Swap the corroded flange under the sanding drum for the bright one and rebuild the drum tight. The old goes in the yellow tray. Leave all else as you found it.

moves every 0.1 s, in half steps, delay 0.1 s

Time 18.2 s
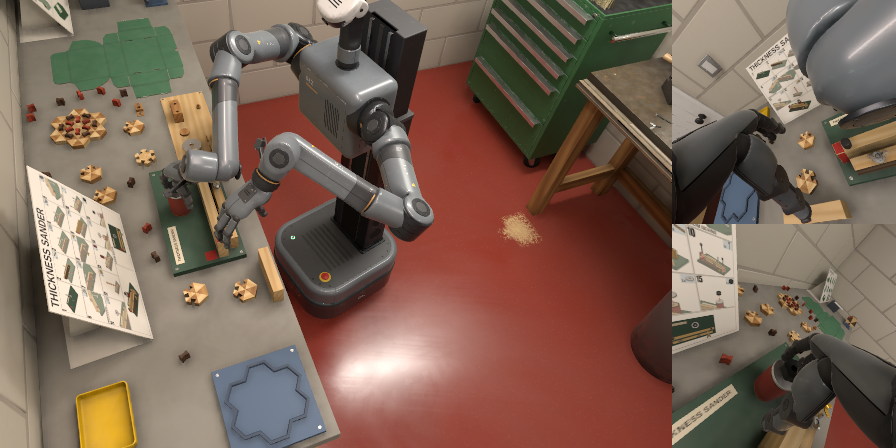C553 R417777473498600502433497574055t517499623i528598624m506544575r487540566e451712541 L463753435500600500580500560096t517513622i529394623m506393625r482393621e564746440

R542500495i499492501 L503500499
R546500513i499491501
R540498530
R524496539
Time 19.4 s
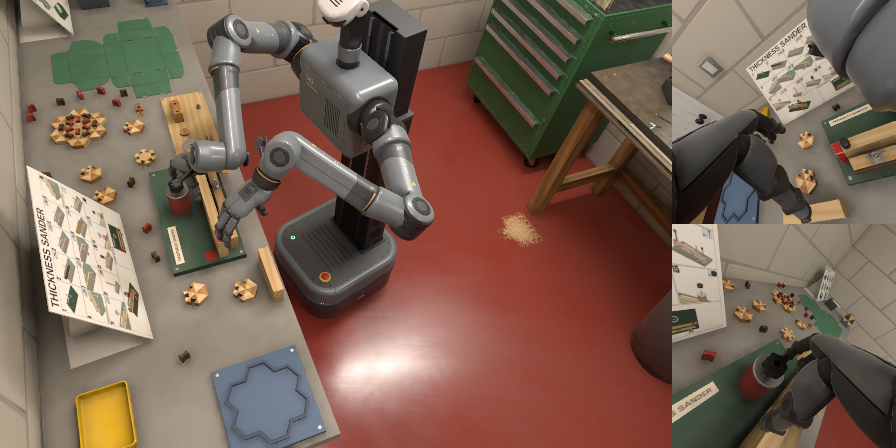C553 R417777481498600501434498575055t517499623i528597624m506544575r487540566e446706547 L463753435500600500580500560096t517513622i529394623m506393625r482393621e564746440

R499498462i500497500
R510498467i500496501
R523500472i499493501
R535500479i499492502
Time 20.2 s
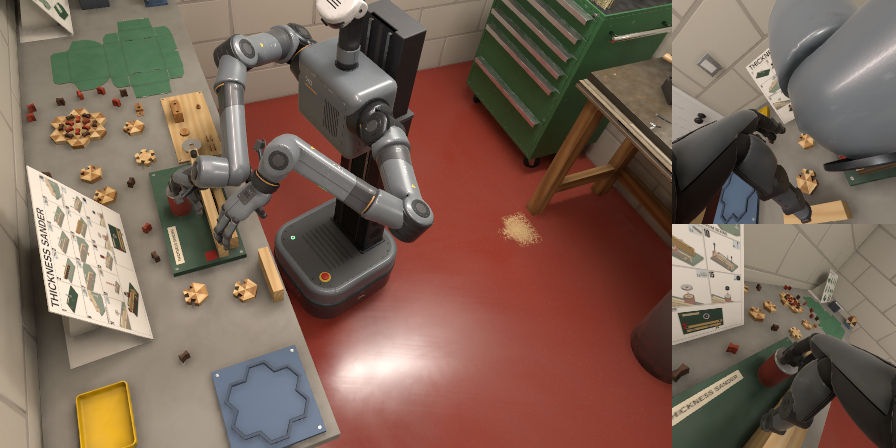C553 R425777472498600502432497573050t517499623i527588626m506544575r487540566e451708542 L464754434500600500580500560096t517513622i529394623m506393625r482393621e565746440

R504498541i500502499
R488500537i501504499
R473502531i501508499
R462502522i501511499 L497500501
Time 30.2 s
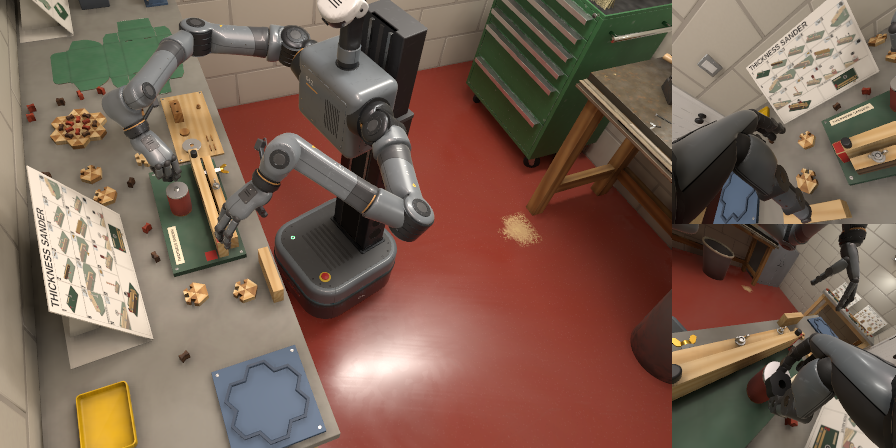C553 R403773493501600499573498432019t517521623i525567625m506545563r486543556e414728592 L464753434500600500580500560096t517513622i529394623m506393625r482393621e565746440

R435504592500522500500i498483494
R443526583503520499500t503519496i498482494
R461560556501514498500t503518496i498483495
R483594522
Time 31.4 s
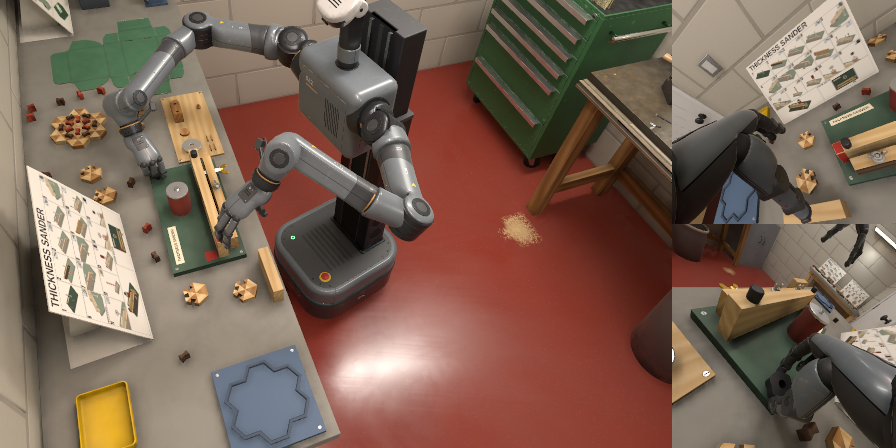C553 R388800513502600499561498420018t517521623i525567625m506545563r486543556e414737606 L464753435500600500580500560096t517513622i529394623m506393625r482393621e565746440

R500500500500498500500t503516496i499485495 L500500500500498500500t500499500i500501500m500501500r500501500
Rt501507499i499493498 L500500500500496500500t500496501i500504501m500505500r500505500
R500500500500498500500t500499500i500501500 Li500505501
Lt500495501i499505501m500505500r500505500
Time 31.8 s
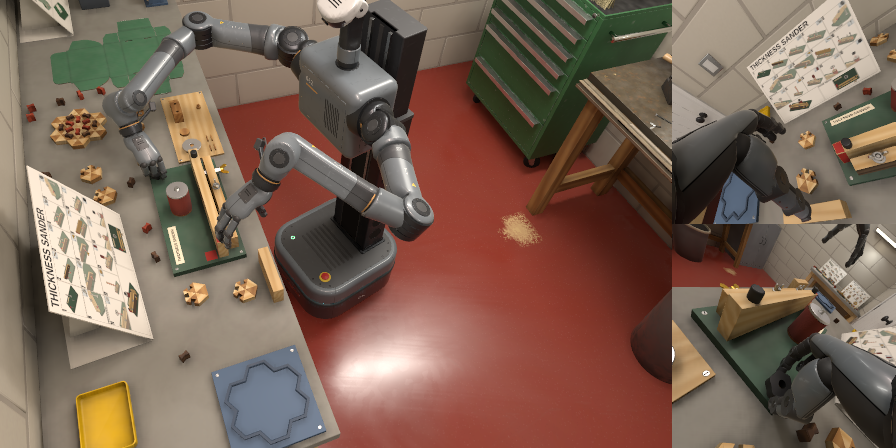C553 R389800513502600499561498421019t517520623i525567625m506545563r486543556e414737606 L464753434500600500579500561096t517510623i529397624m506396625r482396621e565746440

R500492500t500499500i500501500 Lt500493502m500501500r500504500
R500482500t500498500i500502500 L499500502500502500500t500487502i500506501m500502500
R500466500t500496500i500504500 L491502511500510500500t500499500i500501500m500502500
R502452501t500491500i501511500m500499505r500498504 L478504522500520500500
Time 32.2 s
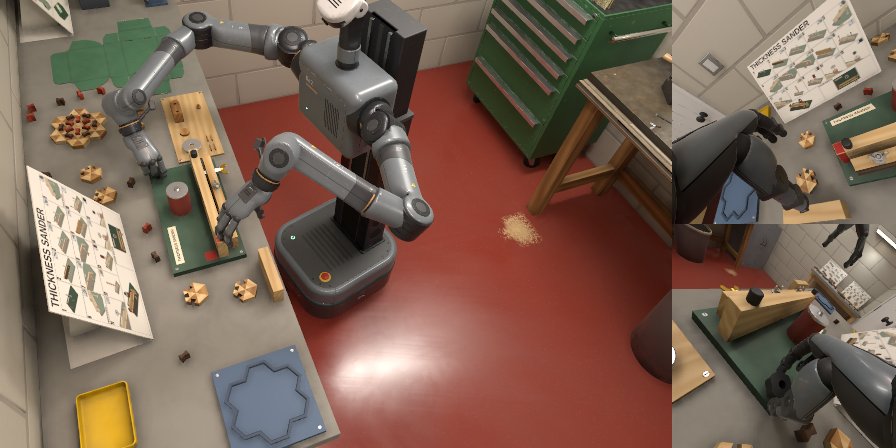C553 R388797513502600499562498421023t517518623i526570625m506545563r486543556e414736606 L463753435500600500580500560082t517500625i528403625m506399625r483401621e564746439

R502434501t500489500i501514500m500500506r500499505e504470505 L458508540500536500500
R500420500t500493500m500501507r500499505e503466499 L438514559500548500500
R499414506m500500506r500499505e503468502 L426516573500558500500
R500422512500504500500m500499505r500499504e506472513 L419518580502564501500
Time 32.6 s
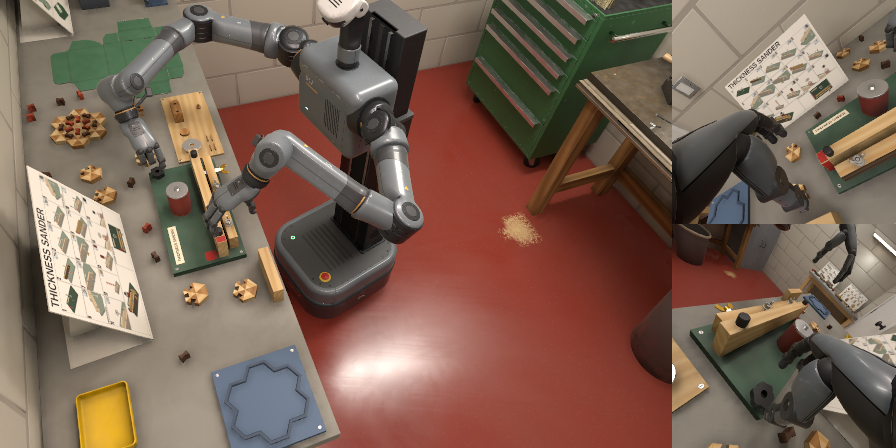C553 R389782513501600499562498421040t517508623i527584625m506545570r487542562e414730607 L453756445501600500594500534087t517505624i528402625m506401625r483401621e553750439

R502444524500524500500r500499504e513472542 L415518583501564503500
R502468536501546498500e522472570 L418518582501564503500
R504486549501560498500m500500501 L417518584500566500500
R505494556500566500500 L417518584500566500500
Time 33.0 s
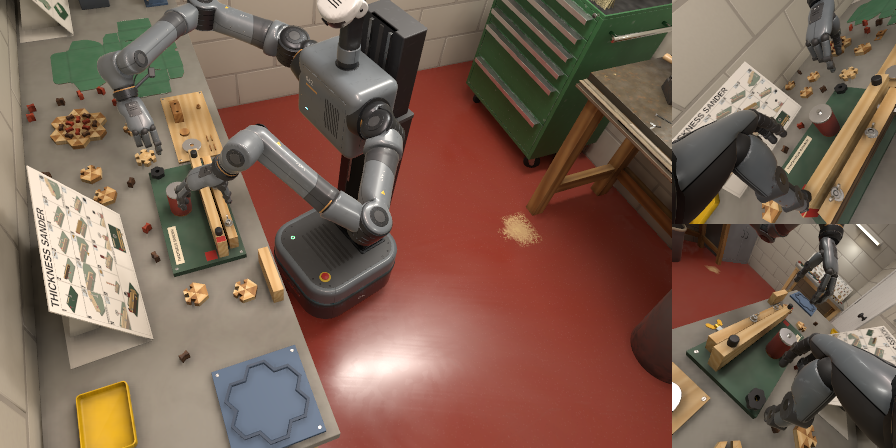C553 R389771519501600499541499409040t517507623i527585625m506543574r487541566e419724621 L434760462501600500599499485087t517505624i528402625m506401625r483401621e533753441

R504500560500570500500 L415518583501566503500
R506502561500570500500 L420522578501562503500
R507502560503570499500 L435538564502552501500
R507500555501568498500 L451552548502538501500
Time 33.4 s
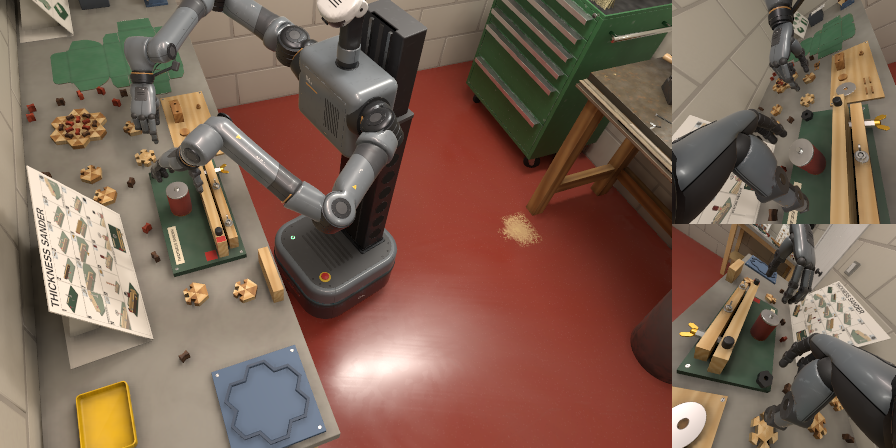C553 R390771533500600499490499400040t517507623i527585625m506544575r487541566e430720639 L416765480501600500581499441087t517505624i528402625m506401625r483401621e512754451

R507500543500554500500 L474550524501520503500
R505500531500538500500 L493534505
R502500517500522500500 L501520498
R500500507 L501508498
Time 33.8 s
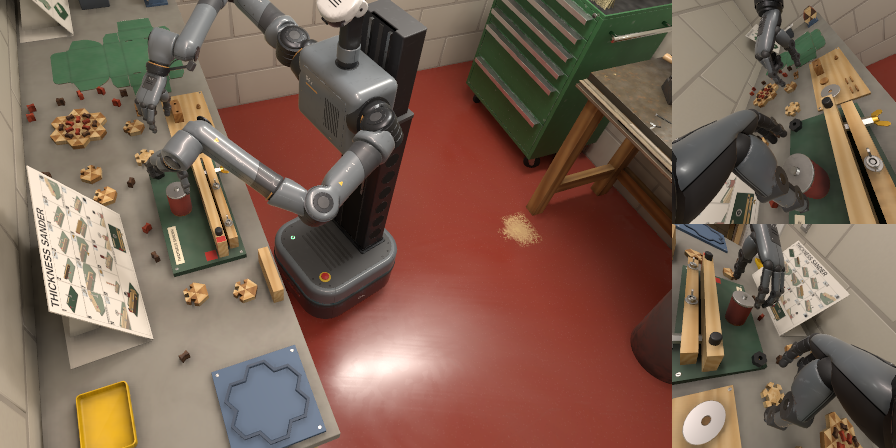C553 R391771541500600499455499411040t517507623i527585625m506544575r487541566e436719647 L411774484500600500572500431087t517505624i528402625m506401625r483401621e509757453

R499502502503502499500
hold
hold
hold
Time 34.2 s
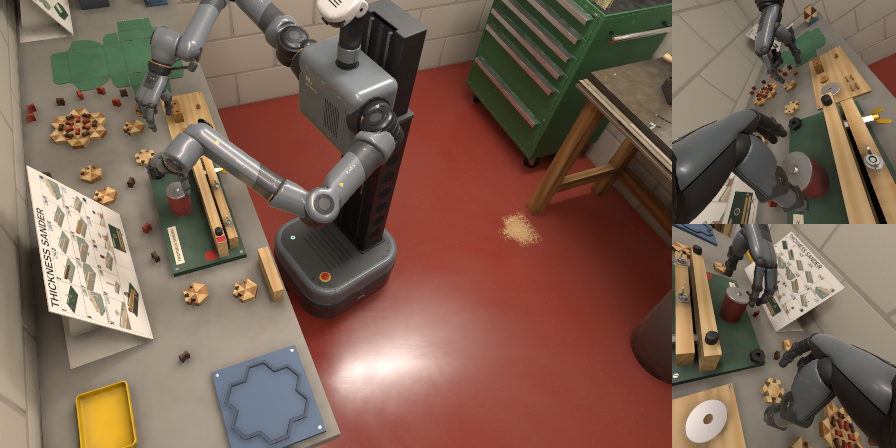C553 R390771542500600500453500412040t517507623i527585625m506544575r487541566e436719647 L411775484500600500573500431087t517505624i528402625m506401625r483401621e510757453

L502522497t500497500i500502500m500503500r500503500
L504546493t500492500i499508500m500508500r501508500
L504556493t500488500i499511500m500512500r501512500
L502552497t500489500i499511500m500512500r501512500
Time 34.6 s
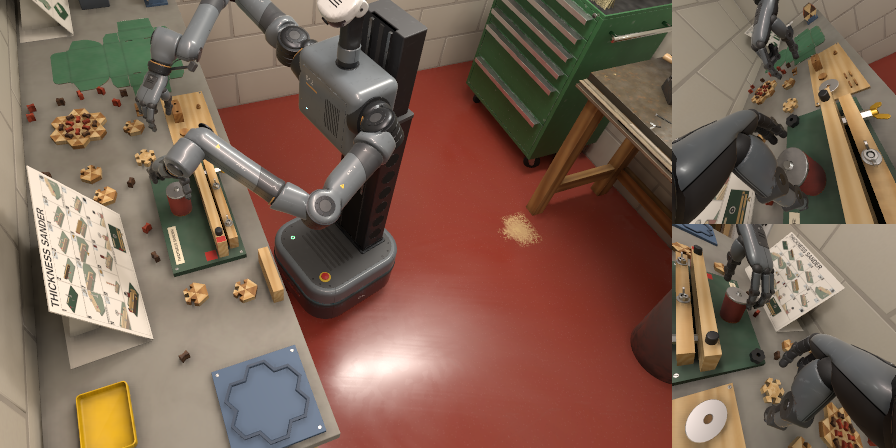C553 R390771542500600500454500411040t517507623i527585625m506544575r487541566e436719647 L412781483500600500573500431076t517499624i528407625m506406625r483407621e512761453

L500532500t500489500i499511500m500512500r501511500
Lt500497500i500501500m500501500r500505500
Li500501500m500501500r500501500
L502500501t499500500i500501500m500501500r500504500
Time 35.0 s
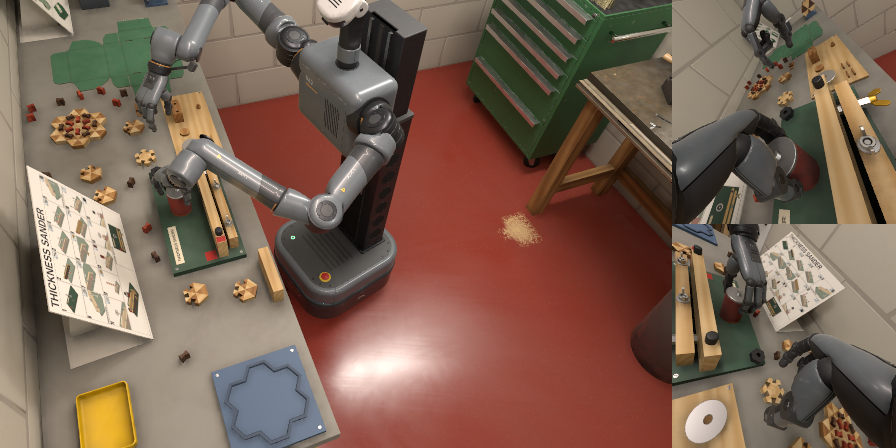C553 R390771542500600500454500411040t517507623i527585625m506544575r487541566e436719647 L412786483500600500573500431058t517490624i527416625m506416625r484418621e512763453

Lt500495500i500504500m500503500r500502500
Lt500491500i500506500m500504500
Lr500502500
Lt500491499i500505499m500504499r500504500
Lt501491499i500506499m500505499
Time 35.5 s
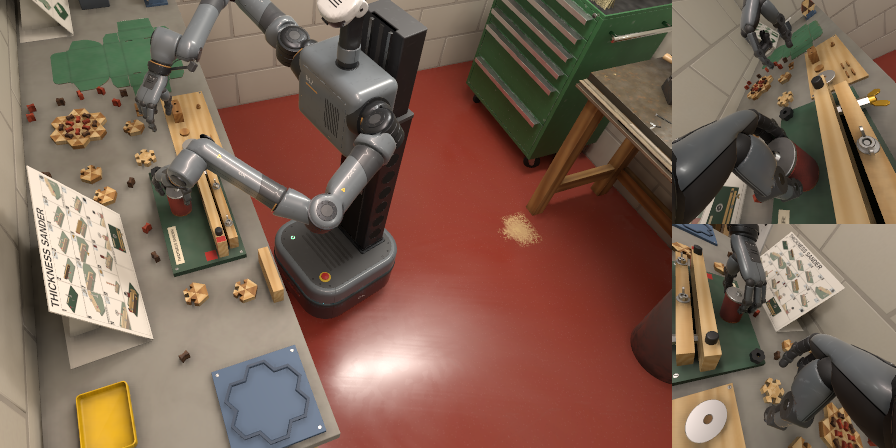C553 R390771542500600500454500411040t517507623i527585625m506544575r487541566e436719647 L412787483500600500573500431054t516489624i527419625m506417625r485421621e512763453

hold
hold
L500496500
L500490500
L500478500
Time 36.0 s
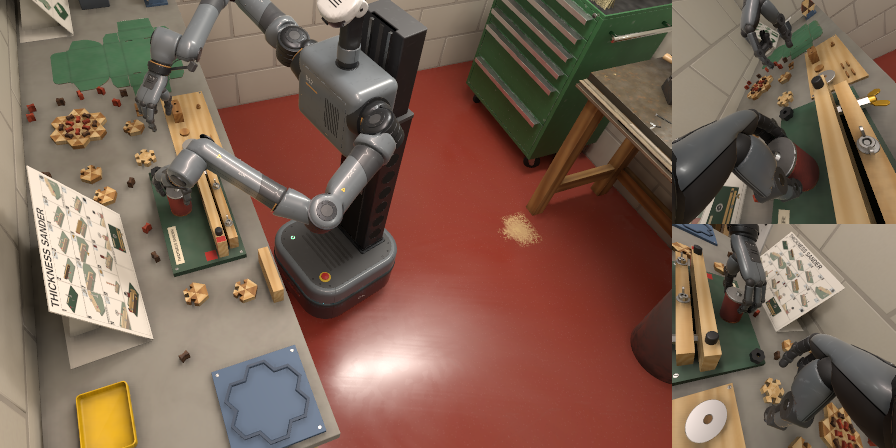C553 R390771542500600500453500411040t517507623i527585625m506544575r487541566e436719647 L412786483500600500573500431053t517488624i527419625m506418624r485424621e512763453

L500466500
R502498501 L500454500
L500446500
L500444500
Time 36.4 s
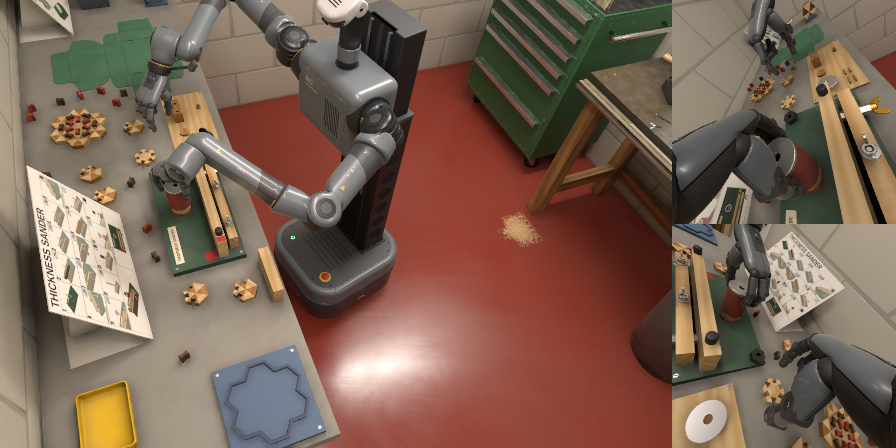C553 R390771542500600500453500411040t517507623i527585625m506544575r487541566e436719647 L412778483500600500572500431053t517489624i527419625m506418624r485424621e510759453

L500446500
L502458501
L502470501
L500482500
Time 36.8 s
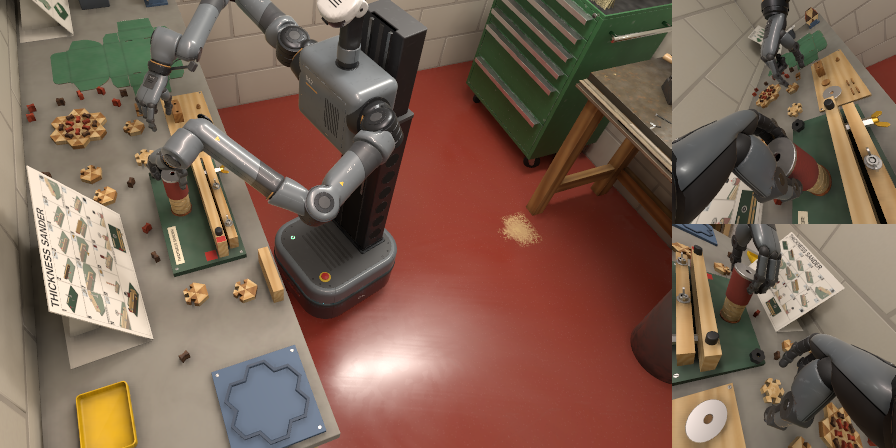C553 R390771542500600500453500411040t517507623i527585625m506544575r487541566e436719647 L412768483500600500573500431053t517489624i527419625m506418624r485424621e509754453

L500492500
hold
hold
L501486498
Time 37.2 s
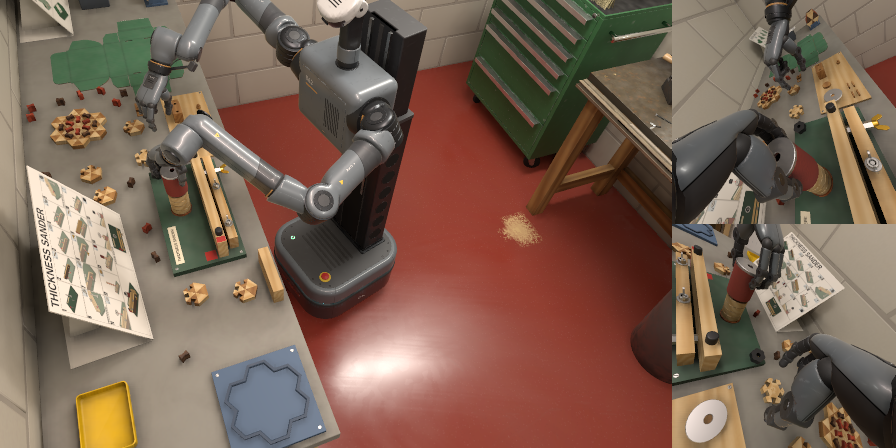C553 R390771542500600500453500411040t517507623i527585625m506544575r487541566e436719647 L412766483500600500573500431053t517489624i527419625m506418624r485424621e508754453

L503476490
L509476464
L517484434e517480482
L522494411
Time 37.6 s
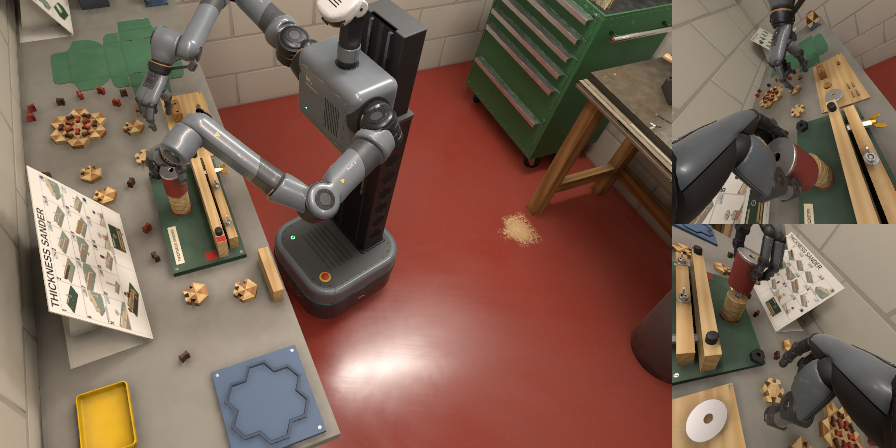C553 R390771542500600500453500411040t517507623i527585625m506544575r487541566e436719647 L414762476500600500573500431053t517489624i527419625m506418624r485424621e510751451

L525506401
L526524404
L523540412
L516568440
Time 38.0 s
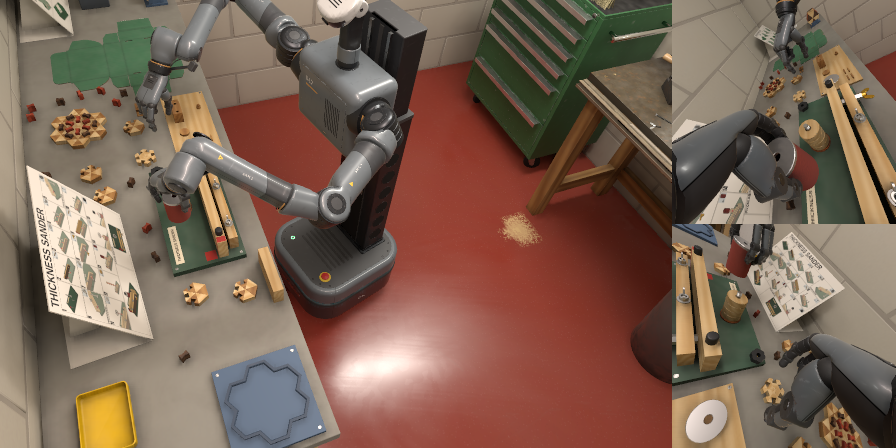C553 R390771542500600500454500411040t517507623i527585625m506544575r487541566e436719647 L419767455500600500573501431053t517489624i527419625m506418624r485424621e516752448

R500500500 L509588468
L503586488
L501572498
L501548503
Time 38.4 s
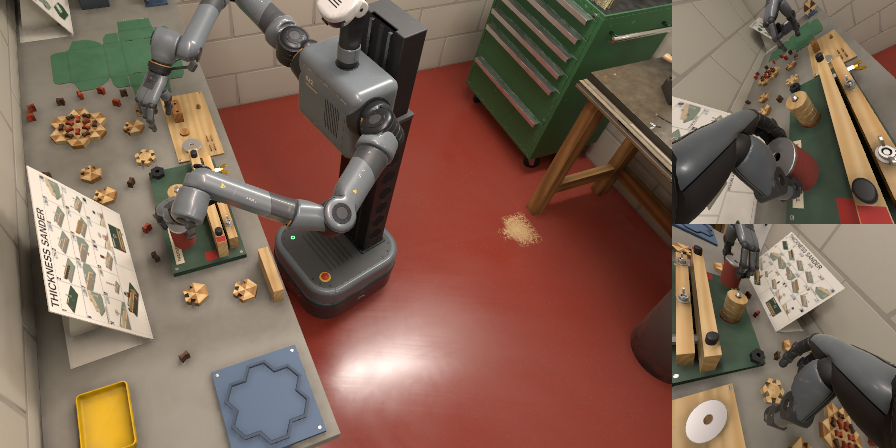C553 R390771542500600500454500411040t517507623i527585625m506544575r487541566e436719647 L421785450500600500573500431053t517489624i527419625m506418624r485424621e520760448

L501530503
L500512500
hold
hold
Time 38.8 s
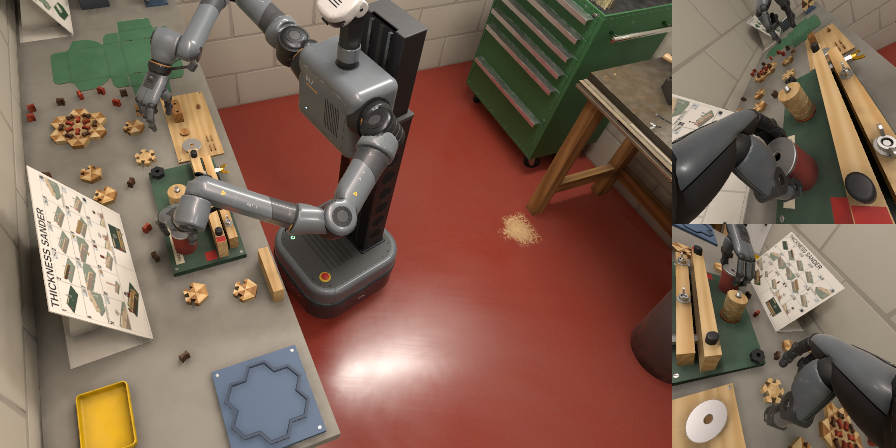C553 R390771542500600500453500411040t517507623i527585625m506544575r487541566e436719647 L421789451500600500573500431053t517489624i527419625m506418624r485424621e520762448

L500500500t500493500i500503500m500503500
L500500500500498500500t500498500i500501500m500501500
Lt500501500i500499500m500499500r500499500
L500500500500498500500t500501500i500499500m500499500r500498500
L500490500t500502500i500498500m500498500r500497500
L500478500t500502500i500498500m500497500r500497500
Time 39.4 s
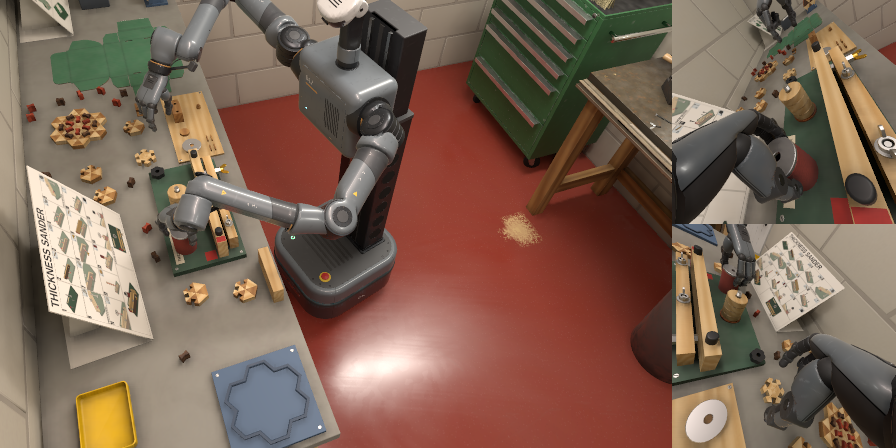C553 R390771542500600500453500411040t517507623i527585625m506544575r487541566e436719647 L421789451500600500573500432057t517490624i527418625m506417625r485423621e521762448

L500458500t500505500i501494500m500495500r499493500
L501444503t500507500i501492500m500493500r499487500
L496428514e488464497
L491422532e481460501
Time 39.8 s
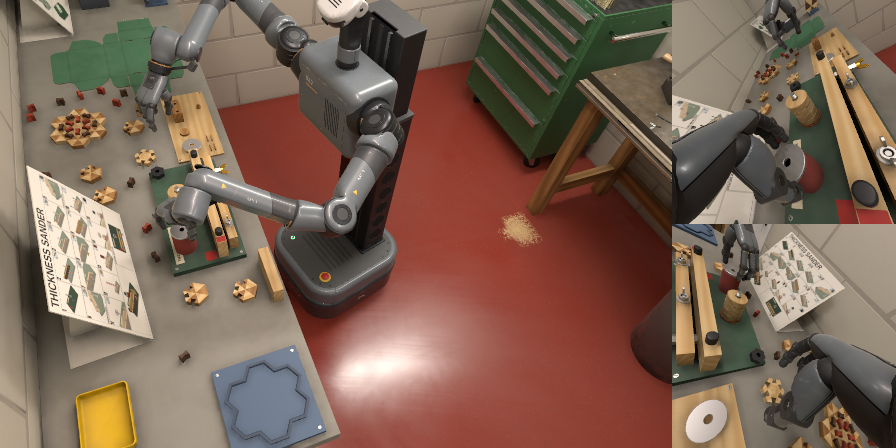C553 R390771542500600500454500411040t517507623i527585625m506544575r487541566e436719647 L421779451500600500574500432069t516496624i527411625m506410625r484412621e519756447

L482444571
L474476605501502498500
L468496620
L469512614500502500500
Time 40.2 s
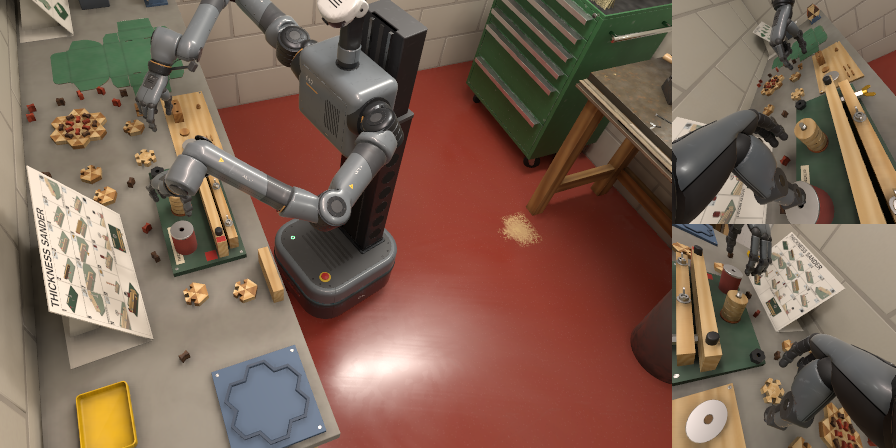C553 R391771542500600500454500411040t517507623i527585625m506544575r487541566e436719647 L416769468500600500573500432073t516498624i528409625m506409625r483409621e512754450

L480558579
L491598539
L498612511
L500600500e517542503
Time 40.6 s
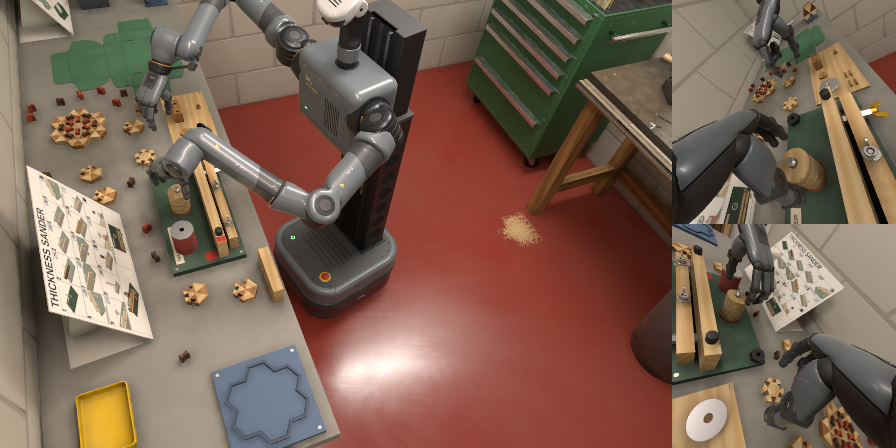C553 R390771542500600500453500411040t517507623i527585625m506544575r487541566e436719647 L412783483501600500573499431073t516498624i528409625m506409625r483409621e511763454

L501574498e513526501
L500544500
L500520500
hold
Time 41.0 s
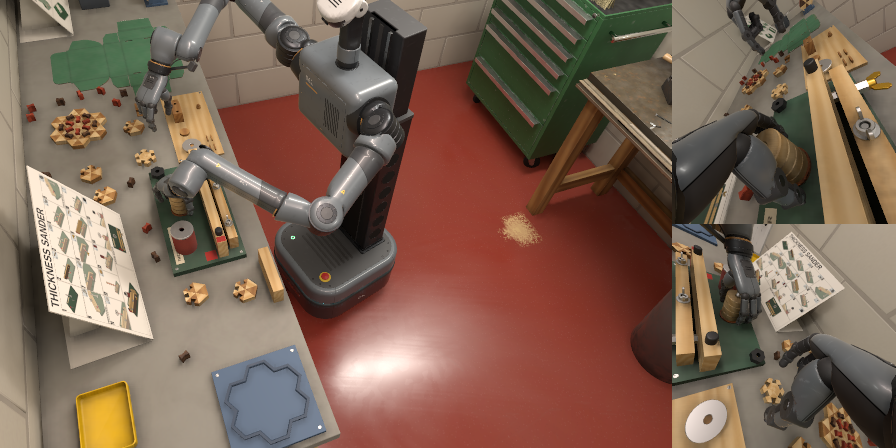C553 R390771542500600500453500411040t517507623i527585625m506544575r487541566e436719647 L412797483500600500572500431073t516498624i528409625m506409625r483409621e513767454

hold
hold
L500498500500498500500t500494500i499506500m500506500r500505500
Lt500489500i499512500m500511500r501511500
L503500499500498500500t500488500i499512500m500512500r501512500
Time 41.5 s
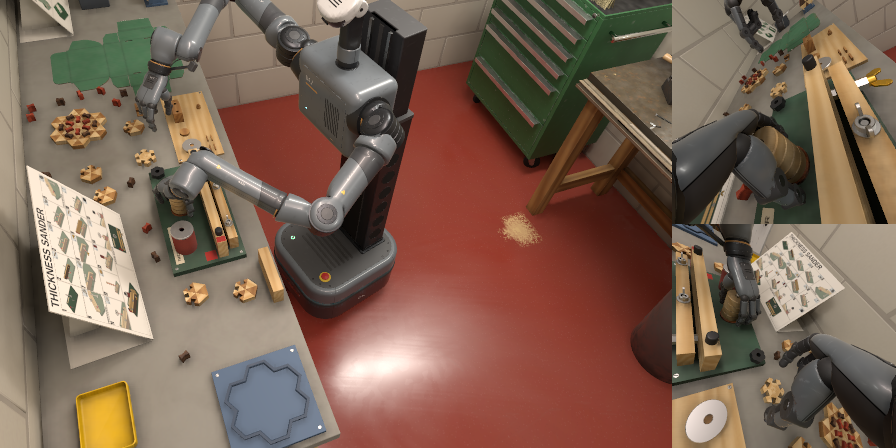C553 R390771542500600500454500411040t517507623i527585625m506544575r487541566e436719647 L412797483500600500573500432067t516495624i527413625m506412625r484411621e514767454

Lt500489500i499512500m500512500r501512500
L500500500t500490500i500505500m500507500r501507500
Lt500501500i500501500m500500499r500505500
Lt502486498i499508499m500503499
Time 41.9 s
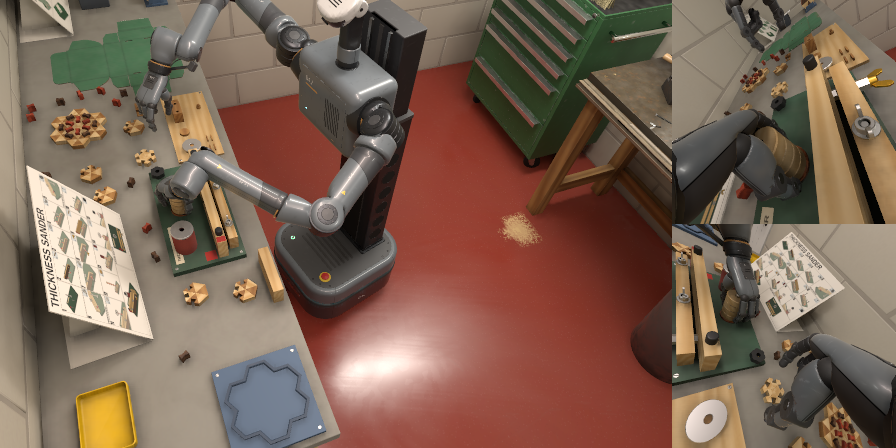C553 R390771542500600500453500411040t517507623i527585625m506544575r487541566e436719647 L412797483500600500573500432048t516487624i526422625m506422625r485425621e514767454

Lt503469493i499517497m500508498
Lt504459487i498524494m500512497
Rt500498501i500504501 Lm500512497
Rt500492501i501510501 Lt505459486i498528493m500516496r500504500
Rt500485500i501516500
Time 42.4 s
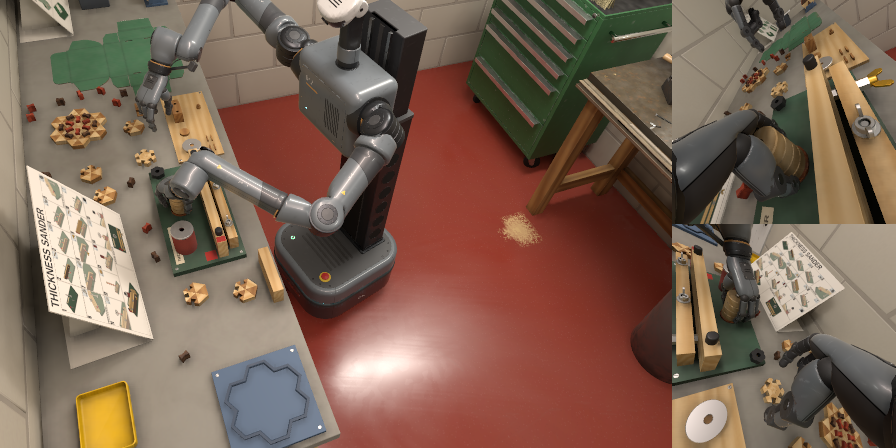C553 R390771542500600500454500411043t517506624i527588626m506544575r487541566e436719647 L412797483500600500574500432045t515483623i526422625m506422624r485427621e514767454

Rt500483498i501515498
Ri501509498
hold
hold
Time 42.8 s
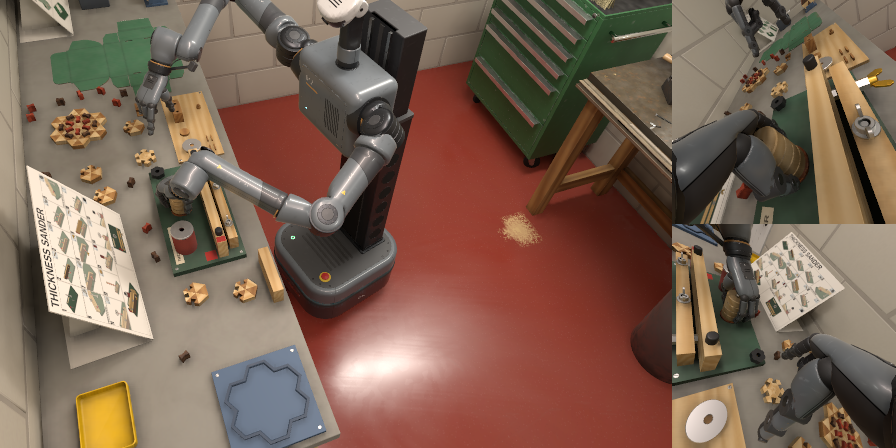C553 R390771542500600500454500411068t517489622i529603624m506544575r487541566e436719647 L412797483500600500574500432044t515483623i526422625m506422625r485430621e514767454

hold
hold
R500500500500498500500t501502501i500497501 L500498500500502500500t506462487i498526493
R500500500500496500500t500507502i499492501 L503496499500504500500
Rt500511502i499489501 L503490499t506463489i498525494m500515497
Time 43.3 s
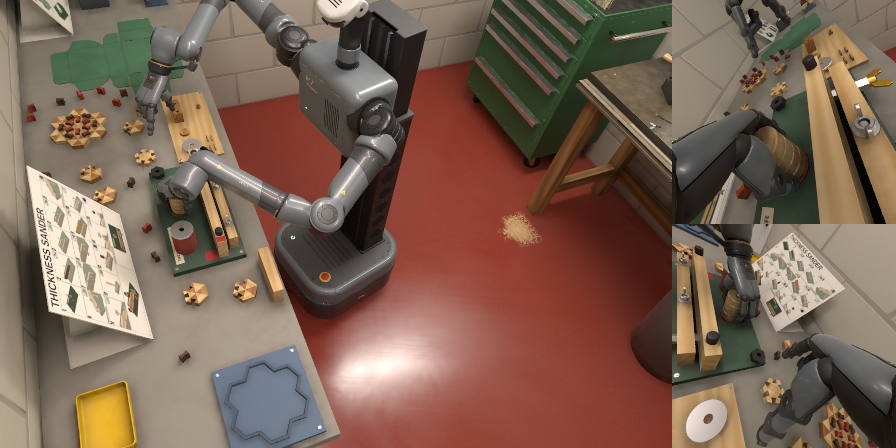C553 R390771542500600500455500411066t517490623i529601625m506544575r487541566e436719647 L412797483500600500572500431044t515483623i526422625m506422625r485430621e514767454

Rt500513501i499488499 L500482500
Ri499489494 L500466500m500515496
L500452500t506464489
Rt500503495i500496493 L502438501t506465490i498524494m500514496
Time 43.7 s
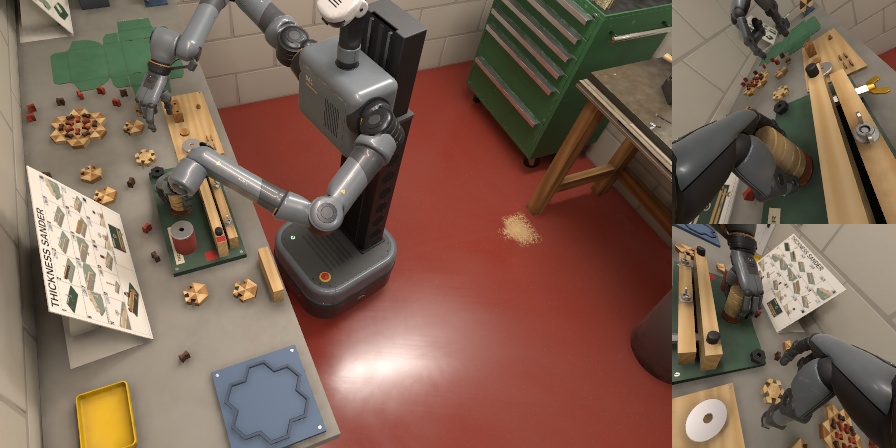C553 R390771542500600500455500411045t517503624i527585620m506544575r487541566e436719647 L412791483500600500572500431045t516483623i526422625m506422625r485430621e513764453

Rt500503495 L502426501
Rt500504493 L502424501
Rt500505497i500498500 L504430498
Rt500510500i499490498m500500498r500500498 L512440479
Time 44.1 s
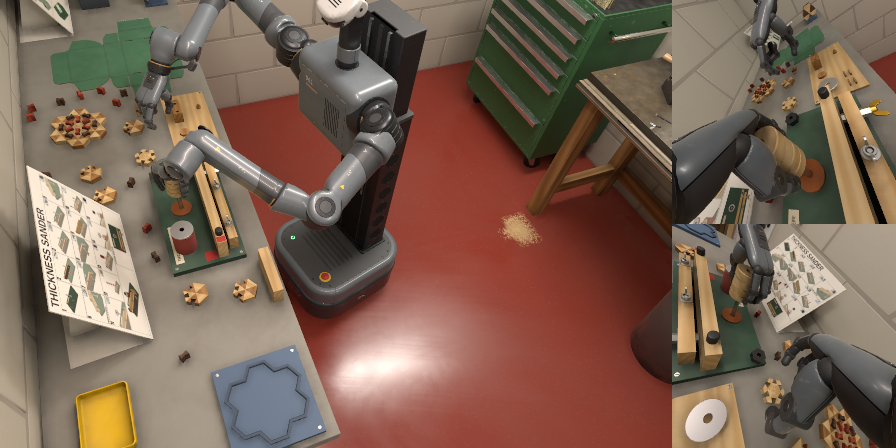C553 R390771542500600500455500411038t517508618i527583617m506544575r487541566e436719647 L412775482500600500572500431045t517484623i526422625m506423625r485430621e510758453

R502498497t500501498i500500499m500501500r500499500 L522450457
R506498485499502497500t500504499i500497499m500500499r500500499 L534472434
R512498468498502496500t500496497i501506501m500500501r500500501 L540492419
R521496436496500491500 L544502412
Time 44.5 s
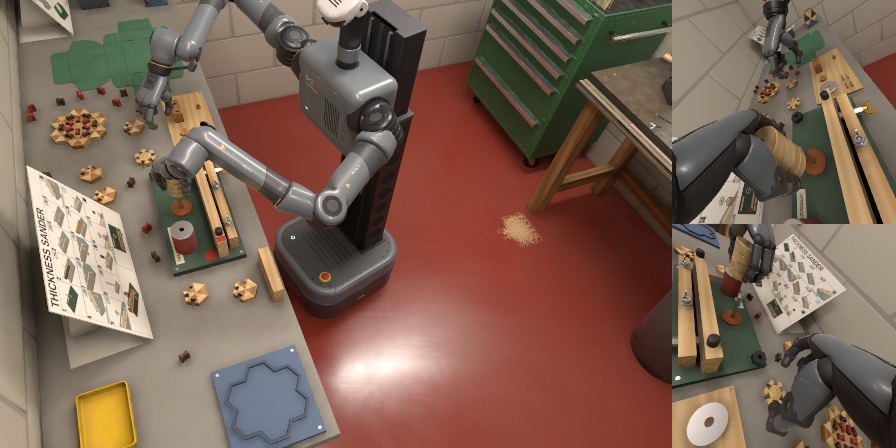C553 R392771539502600500454500411033t517513616i527580616m506544574r487540566e434719645 L419769470500600500572500431045t517484624i526422625m506423625r485430621e516755449

R530496409494498487500e453500441 L545502410
R534494393493498484500i500501500 L543502409e543492478
R538492386494498483500 L543502409
R539494384494498483500 L544500412t503465490
